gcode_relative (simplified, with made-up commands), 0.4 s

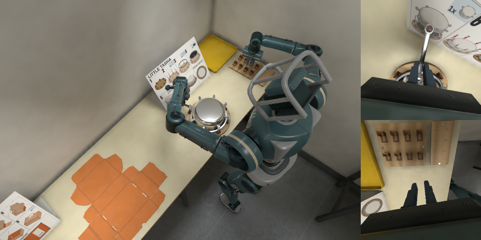R 459 -356 163, 0 0 -100, -94 -35 0, 18. L 554 120 101, 0 0 -100, 35 -94 -1, 12. Base. Camera -118 596 1381, 40 -27 -88, -64 -76 -6

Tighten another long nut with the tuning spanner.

T2 G91 G1 X3.4 Y-21.0 Z-0.1 A-0.1 B-0.2 C-24.8 S0.0
